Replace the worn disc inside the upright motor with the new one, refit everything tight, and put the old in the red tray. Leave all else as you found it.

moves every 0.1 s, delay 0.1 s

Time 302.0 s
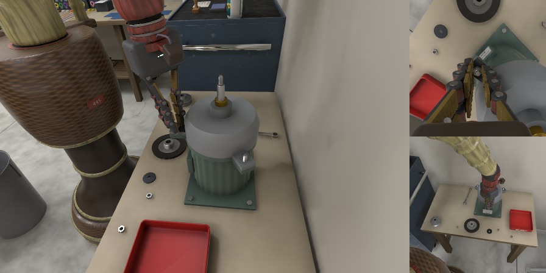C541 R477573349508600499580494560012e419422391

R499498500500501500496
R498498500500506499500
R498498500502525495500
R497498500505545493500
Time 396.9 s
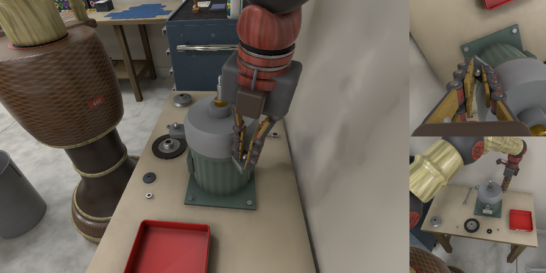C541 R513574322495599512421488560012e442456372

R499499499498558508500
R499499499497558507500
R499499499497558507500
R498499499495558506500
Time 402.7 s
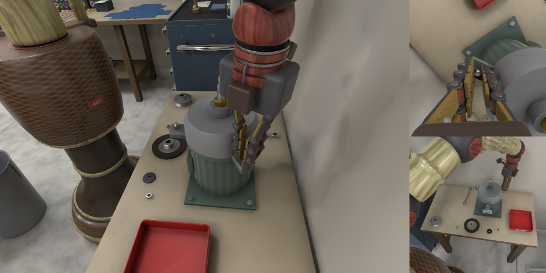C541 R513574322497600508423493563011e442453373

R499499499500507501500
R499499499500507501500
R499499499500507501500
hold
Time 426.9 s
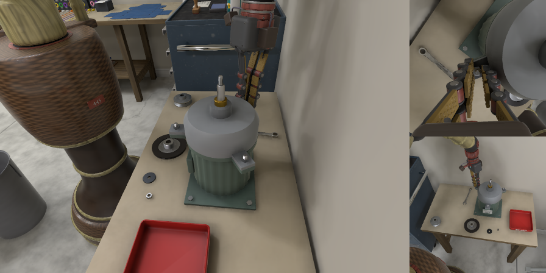C541 R518573366491599489413487453012e445440403

R500498499499560492500
R500498499499549494500
R500499499499526496500
R500498499499508498500
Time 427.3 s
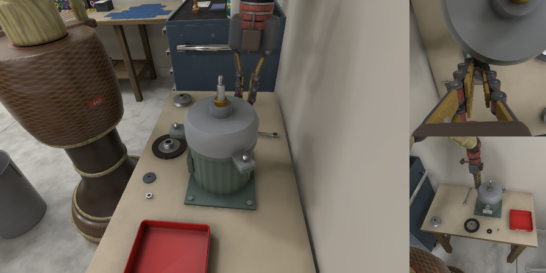C541 R518573366494600494407496536012e444440402

hold
hold
R499498500500500500500
hold
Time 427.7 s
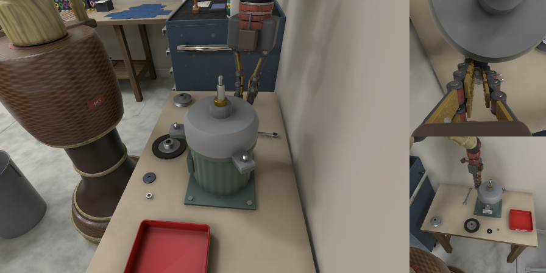C541 R518573366494600493408497539012e444440402

hold
hold
R498498500500500500500
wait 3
R498498500500500500510
R498498500500500500508
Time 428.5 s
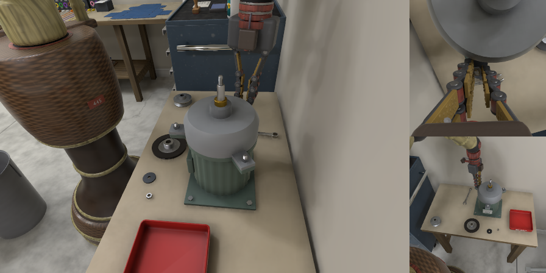C541 R518573366494600493408497540012e444440402

hold
hold
hold
hold
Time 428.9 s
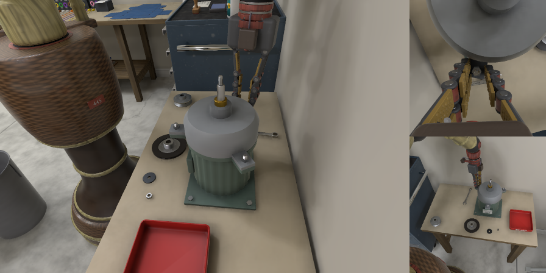C541 R518573366494600493408497540022e444440402

R499498500500496499500
R500495499501477500500
R500492499502459502500
R500492500503447503500
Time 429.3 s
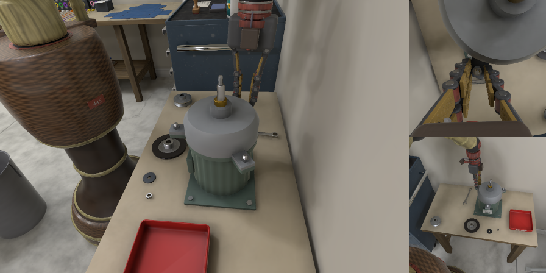C541 R518572366495600493402496519020e444439402

R500495501503443504500
R500498501503440504500
R500498500503440504500
R499499500502440504500
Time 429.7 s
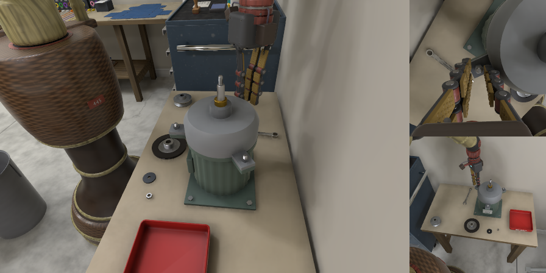C541 R519571367495600494420492441020e443438402

R498498500502440504500
R498498500503439504500
R498498498503440504500
R497502497503440505500
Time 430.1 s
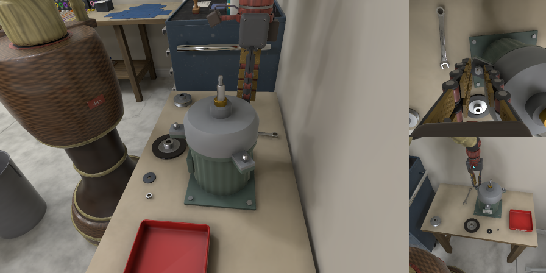C541 R519571367495600493494493400020e444438402

R497505498502440504490
R498504500502457503500
R499500500501480501500
R499498500
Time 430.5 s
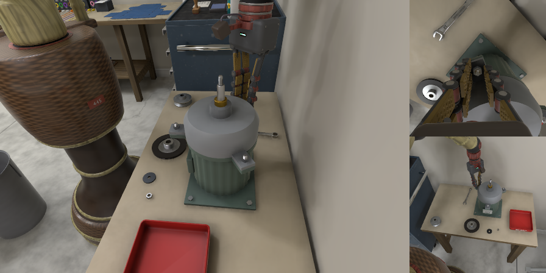C541 R518573366494600494560498420019e444439402

hold
R499498499500501500496
hold
hold
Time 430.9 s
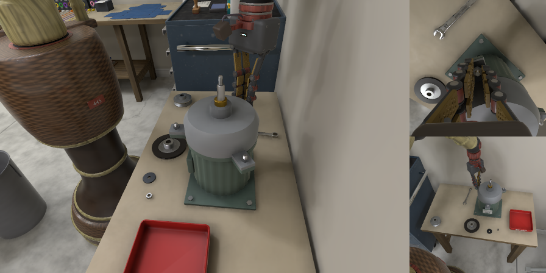C541 R518573366494600494561498421012e444439402

hold
R499498500498517499500
R499498500495541498500
R499498500493555497500
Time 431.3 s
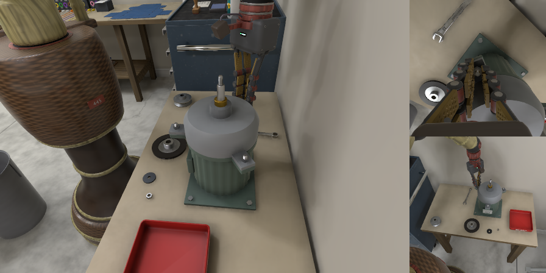C541 R519573366494600493547496412011e445439402

R499498500493557496500
R499498500493558495500
R499498500494559494500
R499498500494560493500
